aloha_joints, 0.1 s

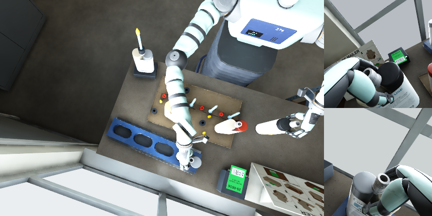R joints 81 39 -56 54 88 -60 58, 730 -143 185, 2 39 -92, 100 -7 0, 49, tips 12 6 105, 16 68 105, 2 68 106. L joints 110 80 -82 129 99 -88 123, 477 178 304, 5 -20 -98, -96 -26 0, 44, tips 14 -10 105, 20 -66 106, 4 -66 106. Torso joints 228. Base. Camera 719 -273 1061, -20 -7 -98, -31 95 0
[1.916, 1.396, -1.435, 2.248, 1.733, -1.532, 2.148, 0.55, 0.014, -0.010, 0.105, 0.020, -0.066, 0.106, 0.004, -0.066, 0.106, 1.420, 0.685, -0.982, 0.941, 1.530, -1.046, 1.014, 0.60, 0.012, 0.006, 0.105, 0.016, 0.068, 0.105, 0.002, 0.068, 0.106, 0.228, 0.000, 0.000, 0.000]

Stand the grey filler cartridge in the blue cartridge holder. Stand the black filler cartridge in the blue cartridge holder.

[1.920, 1.397, -1.433, 2.247, 1.740, -1.535, 2.145, 0.37, 0.019, -0.053, 0.089, 0.017, -0.036, 0.096, 0.003, -0.050, 0.100, 1.422, 0.685, -0.981, 0.940, 1.533, -1.050, 1.015, 0.63, 0.012, 0.006, 0.105, 0.016, 0.069, 0.105, 0.002, 0.069, 0.106, 0.228, 0.000, 0.000, 0.000]
